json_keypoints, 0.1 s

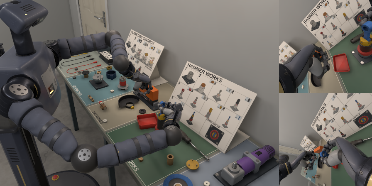R 617 -74 210, -51 86 -2, 82 48 -30, 19, tips 15 29 124, 24 64 125, 6 63 125, -10 43 56, -22 42 51. L 535 71 175, 0 0 -100, -87 -50 0, 0, tips 18 -37 106, 20 -53 108, 6 -45 63, -10 -43 56, -22 -42 51. Base. Camera 508 -972 836, 1 85 -53, 100 -2 -2
{"right": {"points": [677.9, -177.4, 212.5, 600.8, -83.5, 216.1, 632.8, -64.8, 204.5], "thumb": [14.9, 29.2, 124.2], "index": [24.0, 63.5, 124.8], "middle": [6.0, 62.6, 124.8], "ring": [-10.2, 42.7, 55.6], "little": [-21.9, 41.8, 50.9]}, "left": {"points": [535.5, 70.9, 295.2, 526.8, 66.1, 175.2, 544.1, 76.0, 175.2], "thumb": [18.1, -37.2, 105.9], "index": [20.2, -53.5, 107.7], "middle": [6.4, -44.7, 62.8], "ring": [-10.1, -43.1, 55.6], "little": [-22.1, -42.3, 50.8]}, "base": [0.0, 0.0, 0.000]}

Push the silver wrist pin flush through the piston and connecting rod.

{"right": {"points": [677.9, -177.5, 212.1, 599.7, -84.2, 216.1, 633.8, -64.3, 203.6], "thumb": [14.9, 27.6, 124.2], "index": [24.0, 66.1, 124.8], "middle": [6.0, 64.6, 124.8], "ring": [-10.3, 43.0, 55.2], "little": [-21.6, 41.7, 51.0]}, "left": {"points": [535.6, 70.9, 295.2, 526.8, 66.1, 175.2, 544.2, 76.0, 175.2], "thumb": [19.7, -48.0, 100.4], "index": [21.0, -42.9, 100.8], "middle": [6.4, -44.7, 62.7], "ring": [-10.2, -43.4, 55.5], "little": [-21.5, -41.8, 51.1]}, "base": [0.1, 0.0, 0.000]}
